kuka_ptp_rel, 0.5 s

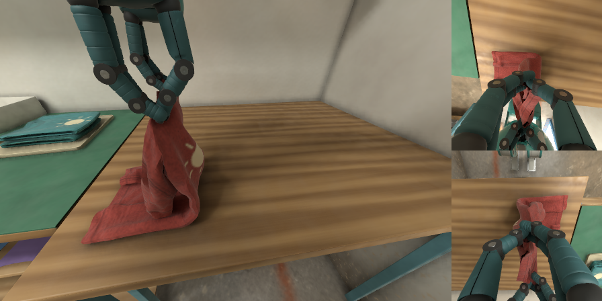R joints 96 26 -67 97 91 -96 -4, 376 53 200, 0 0 -100, -8 100 0, 0, tips 0 -4 146, 12 -3 145, -12 5 148. L joints 97 40 -72 81 -85 92 -21, 506 69 203, -1 1 -100, 13 -99 -1, 0, tips 0 6 145, 12 5 143, -12 -7 147. Torso joints 483. Base. Head -6 34. Camera 196 -9 256, 82 -8 -57, -10 -100 0

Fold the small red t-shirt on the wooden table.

R: PTP_REL {A1 1.03, A2 -3.61, A3 -0.27, A4 -2.54, A5 -0.47, A6 0.12, A7 -0.38}
R: GRIP(0.5)
L: PTP_REL {A1 -1.11, A2 3.27, A3 0.36, A4 3.22, A5 -0.03, A6 -0.17, A7 -1.01}
